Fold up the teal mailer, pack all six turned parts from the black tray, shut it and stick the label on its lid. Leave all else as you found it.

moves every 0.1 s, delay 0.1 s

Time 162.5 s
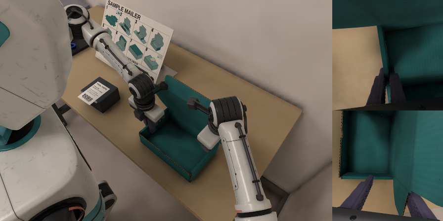C551 R544663346507596528568475569070e543620254 L488692375505600508575501434009e432601418

R532501503484494511500 L500501501500500501497
R527502503487496510500 L499501500500500501497
R516501501492498506500 L499501500500500501497
L499501500500500501497
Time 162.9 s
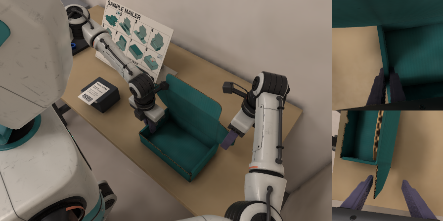C551 R557663348488599507564503577070e543615272 L489692375505600507574501433009e432601418

L499501500500500501497
L499501500500500501497
L500501500500500501497
L500501500500500501497
L500501500500500501497
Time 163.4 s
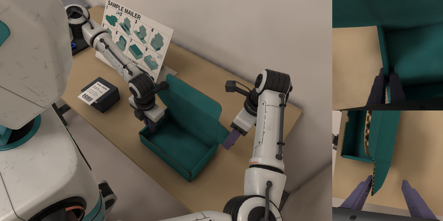C551 R557663348488599506564503577070e542614274 L489692375505600507574501433009e432601418

L500501500500500501497
L500501500500500501497
R502501499501500500486 L500501500500500501510
R507500492507501499500
R512499484514501498500
R516498480517502499500
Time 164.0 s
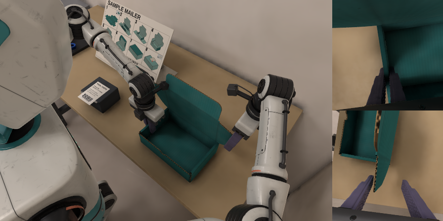C551 R559663345490599513564497576058e543615270 L489692375505600507574501433009e432601418

R517497484517502500500 L501501501
R519496499513500501500 L506499508499500500500
R520495513508499503500 L512499514498500499481
R519495521505499505500e502495524 L515500517
